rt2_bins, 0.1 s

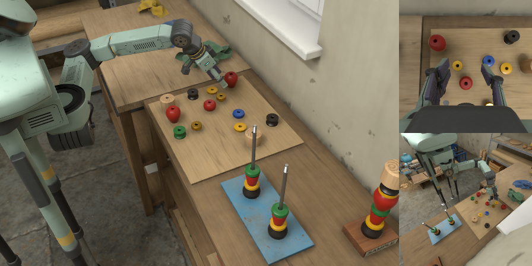R 771 143 135, 50 -5 -86, -9 -100 0, 68. Base. Camera 217 -881 953, 30 67 -68, 89 -46 -6

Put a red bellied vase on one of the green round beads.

0 138 145 126 128 128 128 111 128 128 128
